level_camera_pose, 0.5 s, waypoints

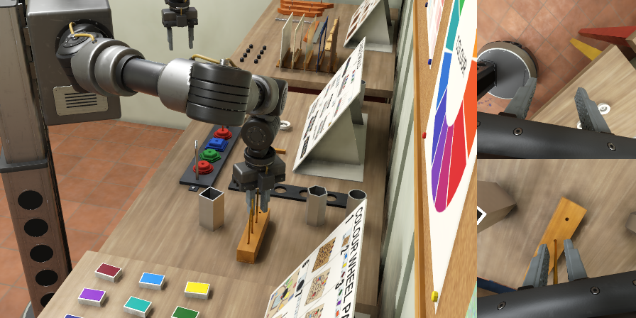R 57 786 1074, 0 100 0, 91 0 42, 22. L -181 678 1836, 1 100 0, 96 -1 27, 56. Base. Camera 860, 1 52 85, 100 -2 0
R514696518500600500591500542022 L455670709501600500596499527056 B500500500

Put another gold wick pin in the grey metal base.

R514697518500600500591500542000
